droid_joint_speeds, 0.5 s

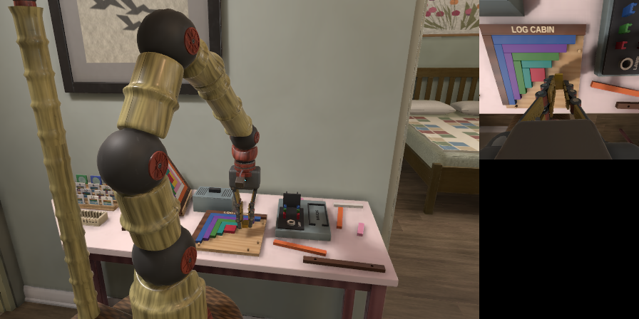R joints 0 -14 36 112 0 46 -17, 423 -1 63, -1 -1 -100, 30 -95 0, 17. Torso joints 22. Base. Camera -419 -391 596, 85 41 -33, 43 -90 -1

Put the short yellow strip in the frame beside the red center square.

[-0.03, 0.02, 0.02, 0.00, -0.01, -0.03, 0.09, 0.91, 0.000, 0.000, 0.000, 0.000]
